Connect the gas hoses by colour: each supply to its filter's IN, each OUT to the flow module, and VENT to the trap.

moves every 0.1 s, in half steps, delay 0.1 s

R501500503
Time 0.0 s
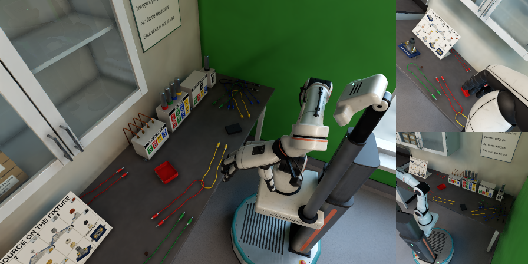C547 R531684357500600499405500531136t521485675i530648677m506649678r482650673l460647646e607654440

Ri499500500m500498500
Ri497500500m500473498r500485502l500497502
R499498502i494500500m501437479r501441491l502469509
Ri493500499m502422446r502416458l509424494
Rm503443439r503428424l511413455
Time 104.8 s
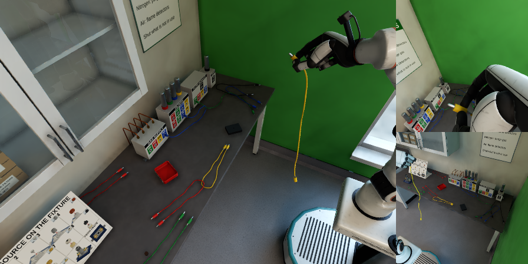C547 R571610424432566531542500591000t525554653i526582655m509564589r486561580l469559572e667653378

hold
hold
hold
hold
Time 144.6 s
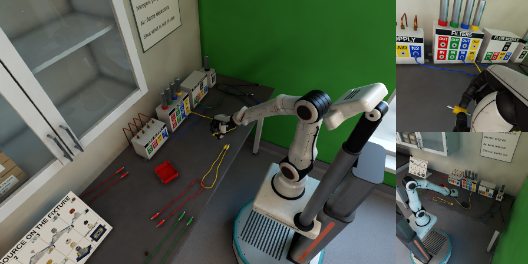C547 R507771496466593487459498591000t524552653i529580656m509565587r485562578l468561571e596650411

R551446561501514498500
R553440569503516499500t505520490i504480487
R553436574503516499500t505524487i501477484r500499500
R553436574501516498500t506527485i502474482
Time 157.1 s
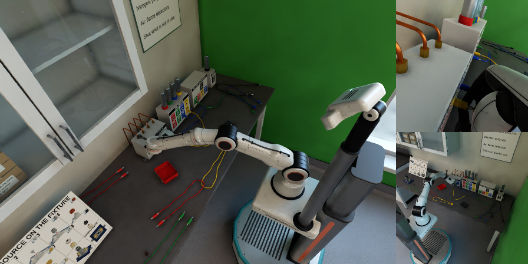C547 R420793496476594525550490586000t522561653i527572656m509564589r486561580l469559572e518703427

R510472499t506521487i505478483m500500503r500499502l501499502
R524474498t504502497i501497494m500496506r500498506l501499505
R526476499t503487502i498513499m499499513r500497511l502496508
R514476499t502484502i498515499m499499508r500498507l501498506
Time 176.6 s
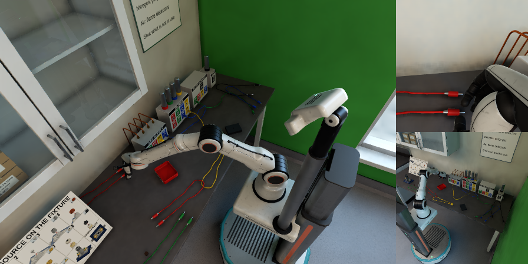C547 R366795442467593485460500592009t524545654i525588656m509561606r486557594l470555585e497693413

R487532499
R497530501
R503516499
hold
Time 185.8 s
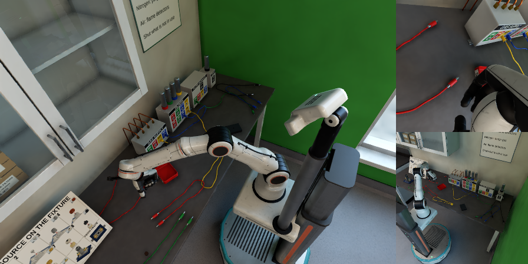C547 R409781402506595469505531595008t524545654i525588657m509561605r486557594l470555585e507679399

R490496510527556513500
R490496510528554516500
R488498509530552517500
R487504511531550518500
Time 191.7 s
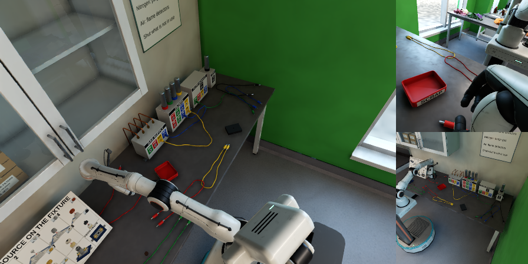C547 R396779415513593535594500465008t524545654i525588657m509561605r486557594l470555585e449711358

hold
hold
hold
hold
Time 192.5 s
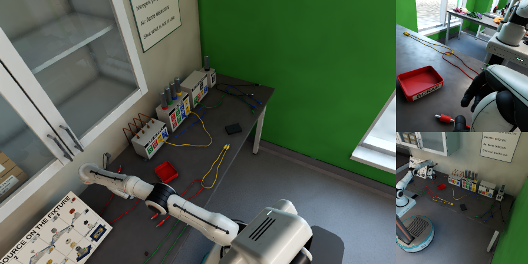C547 R395785414513593534594500465008t524545654i525588657m509561605r486557594l470555585e448714358

R501528498
hold
R503496499
hold
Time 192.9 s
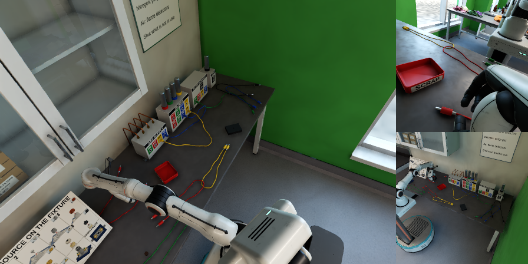C547 R395792414513593535594500465008t524545654i525588657m509561605r486557594l470555585e447716358

R503500502
R510504510
R519510520500498500500
R523514525
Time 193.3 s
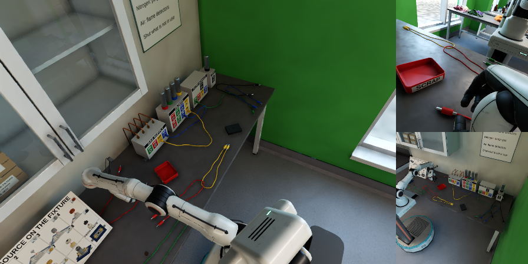C547 R395793415513593535594500465008t524545654i525588657m509561605r486557594l470555585e447716358

R523518525
R517524519
R508530509500500500500
R503528502
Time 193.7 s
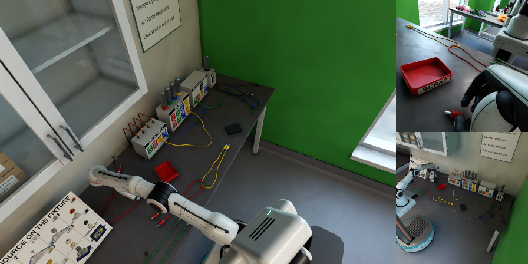C547 R399799420513593535594500466008t524545654i525588657m509561605r486557594l470555585e449716361

R503522499
R503512499
hold
hold
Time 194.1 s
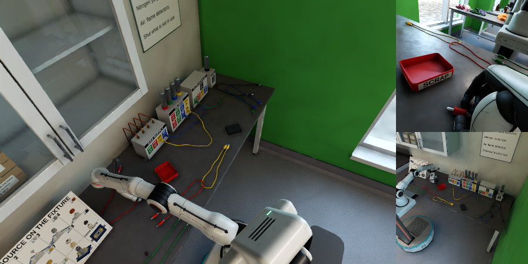C547 R400802420512593535594500466008t524545654i525588656m508561605r486557594l470555585e448717361

R503504499t500504501i500495501
R503502499
Ri500495500
Rt499503500i500495500
Ri500495500
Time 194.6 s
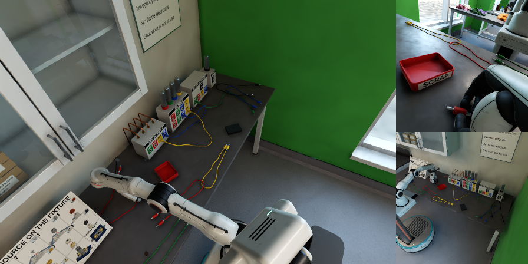C547 R399802420512593535594500466003t525549655i525584657m509561605r486557594l470555585e448717361

Rt500503500i501495500
Rt500504498i501495497l500500499
Rt502517491i504483490m500501497r500501496l500501497
Rt504529483i506473481m500500495r500500496l501501496
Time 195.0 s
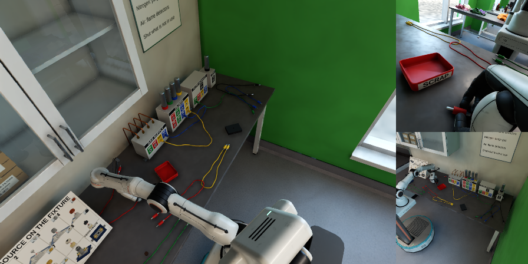C547 R399802420512593535594500466000t525550655i526581657m509561605r486557594l470555584e448717361

Rt504531481i505471479r500500496l501501496
Rt504532481i504471480m500500495r500500496l501501496
Rm501500496r500500496
R503500499i506471481m501500496r500501496l501501497
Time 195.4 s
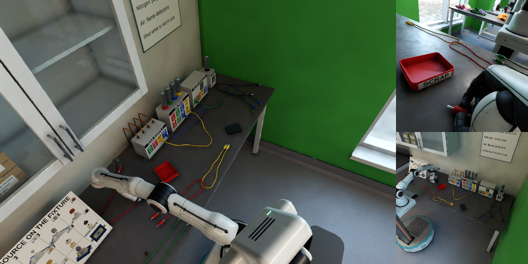C547 R399802420512593535594500466000t525552653i527579655m509562599r486557589l470557580e448717361

R503482499500498500500m500500496r500501496l500501497
R505458498500494500500m500500496r500501496l500501497
R511432497500484500500t505529482i506473482m500500496r500501496l500501497
R517420494500474500500t505532480i507471480m500501496r499501497l500501497
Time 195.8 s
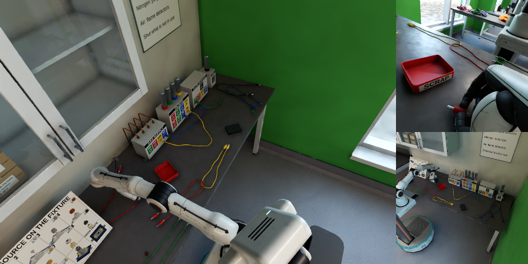C547 R400797420511593535595500469000t525552654i526579655m509562593r486558583l470558575e450709359

R524420502500462500500r499501497
R531436515500452500500m500502498r499502498
R534450526501448498500
R533456530501448498500
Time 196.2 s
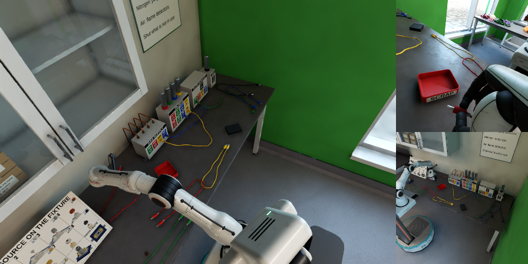C547 R403783421501593537600501496000t525552654i526579655m509563590r486559580l469559573e458690354

R533460535499448497500
R534462538498446499500
R531464538500448500500
R532464541502448501500
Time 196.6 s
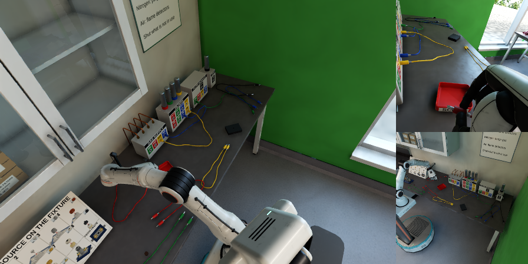C547 R409775429487593534594501535000t525552654i526579655m509564589r486560580l469559573e472673350

R529470537501452498500
R524476530501460498500
R517484519502474501500
R509490508
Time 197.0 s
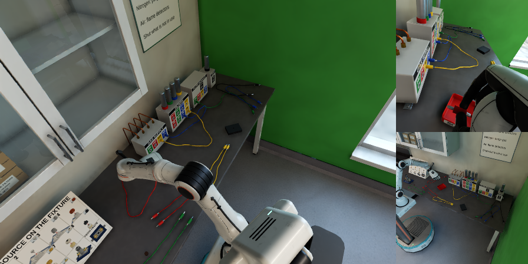C547 R415768437475593527573500568000t525552654i526579655m509564589r486560580l469559573e488661346

hold
Rt505530482i506473482m500500499r500502499
Rt504526485i505476485m500501497r500502498l500501498
Rt503523487i504480488m500501496r500501497l500501497 B500497500
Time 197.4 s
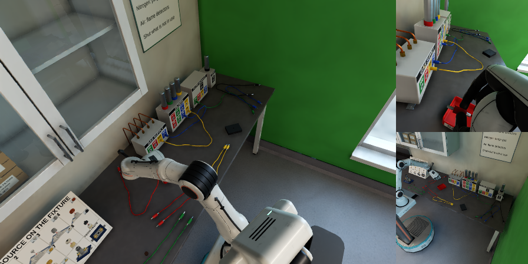C547 R415768437474593527572500569000t525552654i526579655m509564589r486561579l469559572e489661346

Rt503519490i503483491r500501497 B500490500
Rt502515493i502487494 B500479500
Ri500487493m500500501r499501500l500500501 B500469500
B501460500
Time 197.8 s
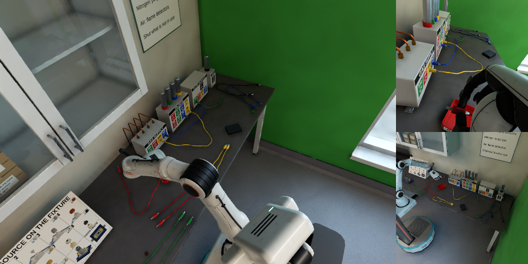C547 R417767441474593527572500569000t525552654i532579656m509565585r486562577l468560570e491661350

Rt504515492i501486492m500499503r499500502 B501452500
B500445500
Rl501499501 B500439500
B501436500
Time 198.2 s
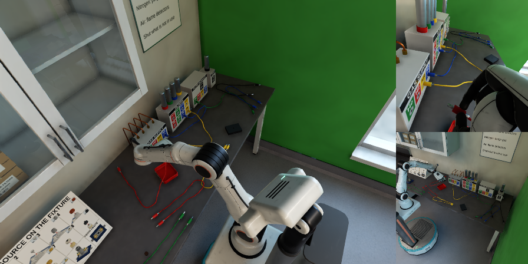C547 R427768458474593527572500569000t524551654i526579656m509564588r485562578l468560571e501661367

B501434501
B501434501
B500435500
B500436500
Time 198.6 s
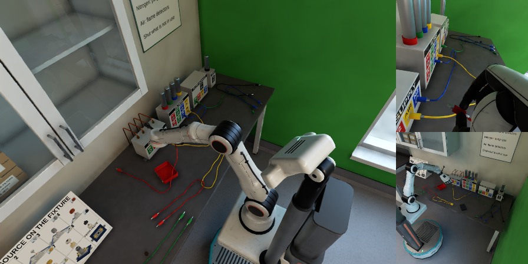C547 R444768487474593527572500569000t525551654i526579656m509564588r485562579l468559572e519661399

B500440500
B501447500
B501453500
B500460500
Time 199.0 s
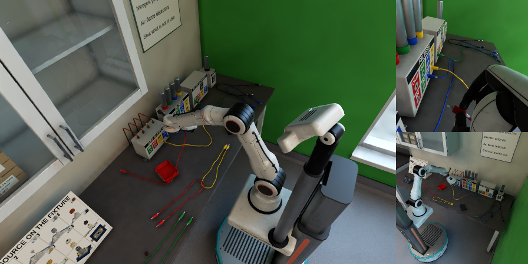C547 R455768506474593527572500569000t526551654i526579656m509564588r485562579l468559572e529661415

Rt503519490i504484491 B500470500
Ri503484491 B500480500
R499498497501500498500t502515492i501486492 B500490500
hold
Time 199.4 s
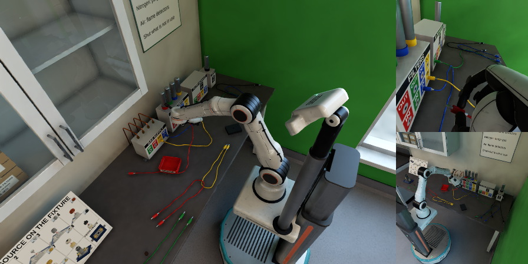C547 R463768519474593526572500569000t525552654i529580657m509564588r485562579l468559572e536661428

hold
hold
Ri500486492
hold
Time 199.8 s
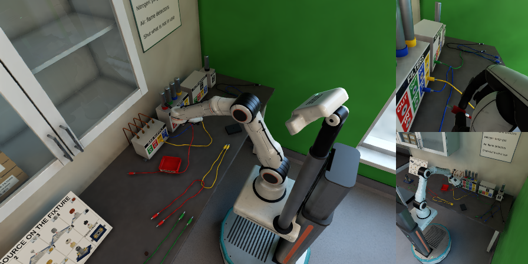C547 R462768519475593527572500569000t526551654i529579657m509564588r485562579l468559572e536661428

hold
hold
R528500511500496500500
R554502526500492500500
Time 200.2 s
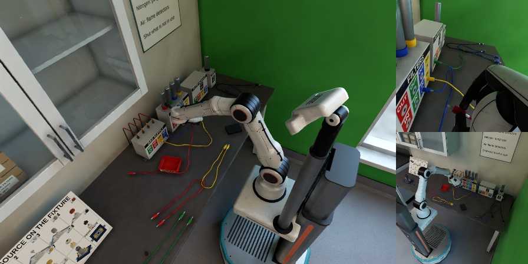C547 R462768519475593527572500569000t525551655i526579656m509564588r485562579l468559572e536661428

R581506539498490499500t503519489i503484490
R592508545498488499500t504523487i504481488
R600510550498486499500t504526485i505478486
R603510549500484500500t505529482i506475483
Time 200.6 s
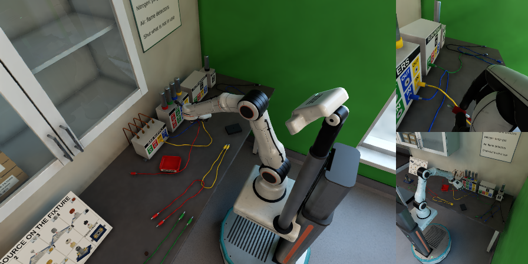C547 R480770528473593523565500576000t525551655i526579656m509564588r485562579l468559572e548657428

R600514547501482498500t505532480i506472481
R587520540499482497500t506533478i507471479
R530530512499484497500
R464534478501488498500
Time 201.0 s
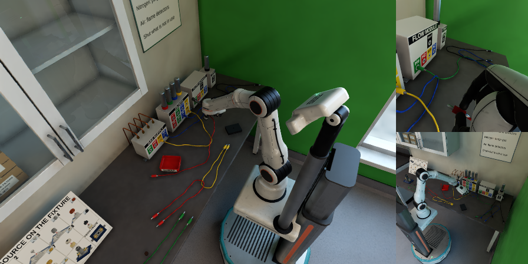C547 R498773537471594519555501583000t525551655i526579656m509564588r485562579l468559572e555655429

R421530457
R405522453501498498500t505530481i506474483
R402520454t504527483i505476485
R402522458t505530480i506474482
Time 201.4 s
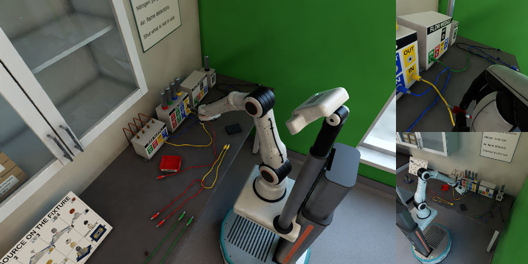C547 R482780529471594517550500586000t525552655i526579657m509564588r485562579l468559572e545658431

R403526468t506533478i507471479
R401532480
R406540507
R416542530
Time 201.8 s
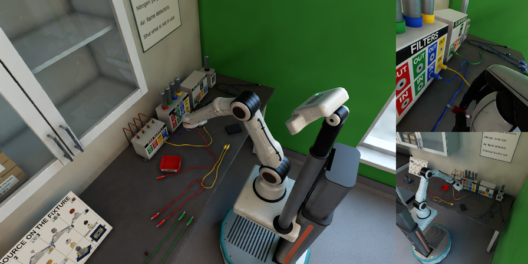C547 R463786523471594517551499586000t525552655i526579656m509564588r485562579l468559572e535664433

R433532538
R451516530
R477504517
R494498506
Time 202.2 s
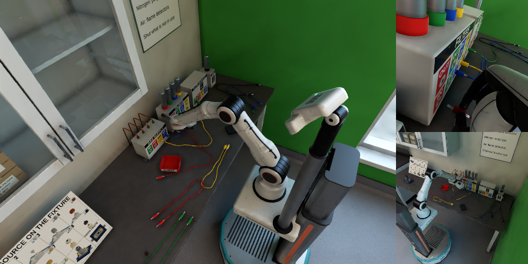C547 R446793530472594517551500586000t525552655i526579656m509564588r485562579l468559572e522675440

Rt505532479i506472481
R503496499501500503500t505528482i506476484m500501498r500501498l501501499
R504498500t504524485i504479487m500501497r500501497l500501498
Rt504520488i504483490m500501497
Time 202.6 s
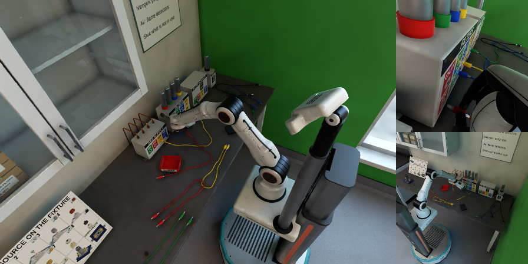C547 R446793530470594517550500586000t525552655i526579657m509565587r485562578l468560571e522675440

Rt503516491i503487493
Ri502487493m500500501r500500501l501500501
R500498500m500499502
R500496500m500499503r500500502l501499502
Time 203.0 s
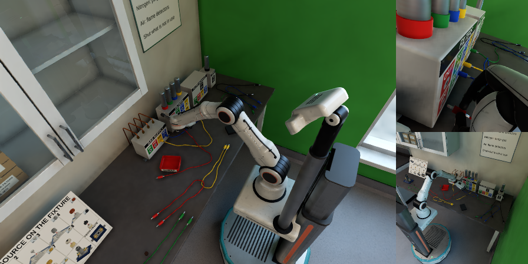C547 R446793530470594517550500586000t525551655i526579657m509565586r485562577l468561570e522675440

hold
Rl501499501
hold
hold
R500498500500498500500
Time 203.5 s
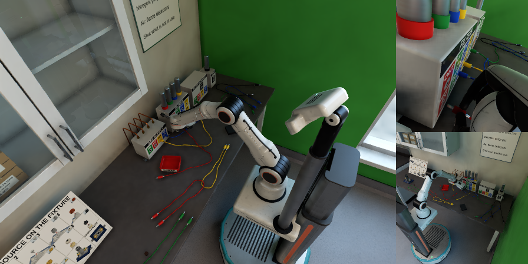C547 R446793530470594517551500586000t525551655i526579657m509564588r486562579l468559572e522675440

R497500501500494500500
R495500504500494500500
R493498505
R493496505
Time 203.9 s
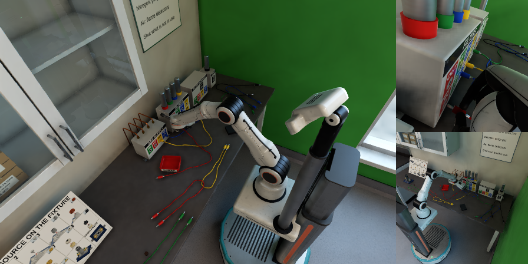C547 R445793531470594516548500588000t525551655i526579657m509564588r486562579l468559572e522675441

R494498503
R493500505
R493498505
R493498505t503518490i503486492r500499500
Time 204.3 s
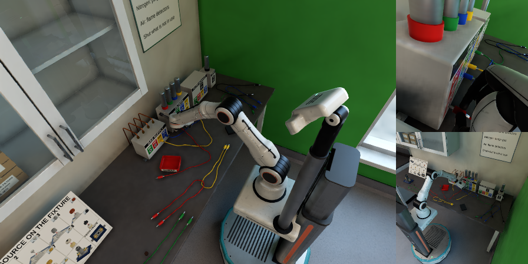C547 R443793532470594516548500588000t525551655i526580656m509564588r486562579l468559572e521676441

R491498504t504521488i504482490
R490498506t504524485i504479487
R491498504t504527484i505476485
Rt505530481i506473482
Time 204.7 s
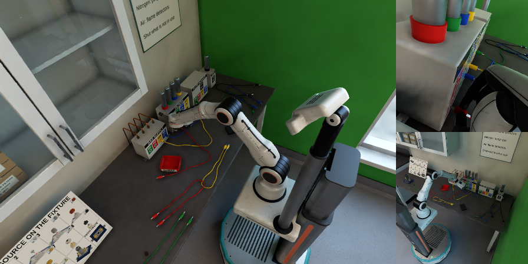C547 R442793533470594516548500588000t525552654i527580657m509564588r486561579l468559572e520677442

R501498498t506532479i506470479
hold
hold
hold
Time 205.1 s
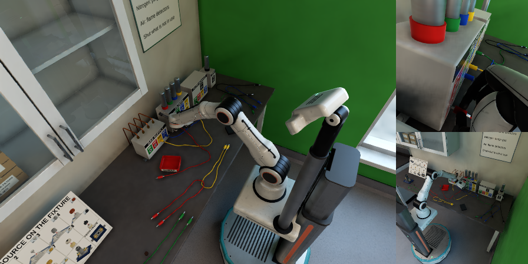C547 R442793532470594516548500588000t525552654i526580657m509564588r486561579l468559572e521677442

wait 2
R496498500
R493498501
R489498503500498500500
R487498506
R485498505
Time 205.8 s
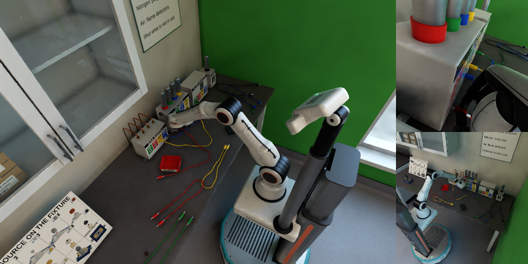C547 R442793533470594516548500588000t525552654i526580657m509564588r486561579l468559572e520678442

Rt505531480i507469477
hold
hold
R486496504
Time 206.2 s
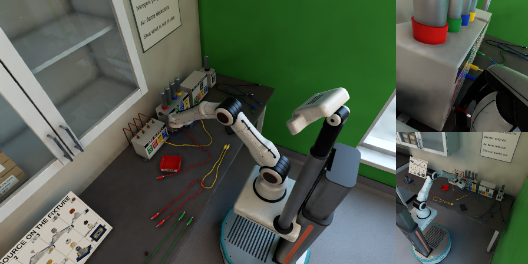C547 R442793533469594516548500588000t524552654i526580657m509564588r486561579l468559572e520678442

R484494505
R484494505
R484494505
hold
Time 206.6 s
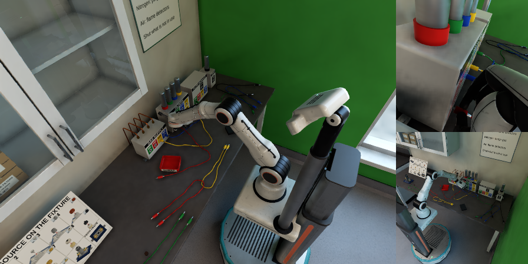C547 R441793533470594516548501588000t523553654i526580657m509564588r486561579l468559572e520678442

R484494505
hold
hold
R486500504501502498500t503517491i503483490
R489506503501504498500t501500500i500499500
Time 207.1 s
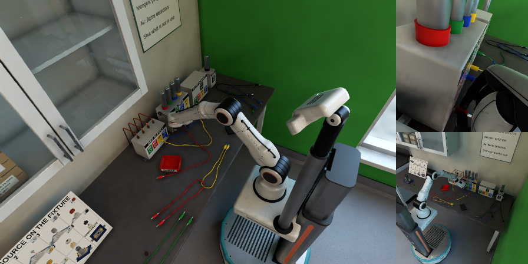C547 R441793533470594516548501588000t523553654i526580657m509564588r486561579l468559572e520678442

R492506502t500499500i500501500
R495506502500500500500t501498500i500501500
R507510495t501498500i500502500
R520508486t501497500i500502500
